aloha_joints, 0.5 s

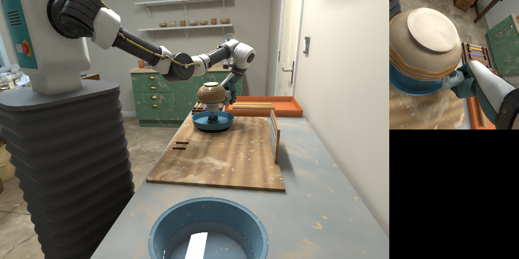R joints 51 18 53 37 -102 -85, 567 -346 114, -1 -21 -98, 18 96 -20, 0, tips 16 46 121, 22 58 125, 4 56 125, -13 51 122, -28 54 109. Torso joints 449. Base. Camera -406 -890 412, 73 58 -36, 60 -80 -5
[0.890, 0.310, 0.923, 0.645, -1.782, -1.486, 0.00, 0.016, 0.046, 0.121, 0.022, 0.058, 0.125, 0.004, 0.056, 0.125, -0.013, 0.051, 0.122, -0.028, 0.054, 0.109, 0.449, 0.000, 0.000, 0.000]

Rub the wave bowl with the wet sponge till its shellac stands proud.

[0.875, 0.303, 0.966, 0.645, -1.797, -1.502, 0.00, 0.018, 0.067, 0.111, 0.020, 0.041, 0.118, 0.004, 0.048, 0.121, -0.013, 0.051, 0.122, -0.028, 0.054, 0.109, 0.449, 0.000, 0.000, -0.001]
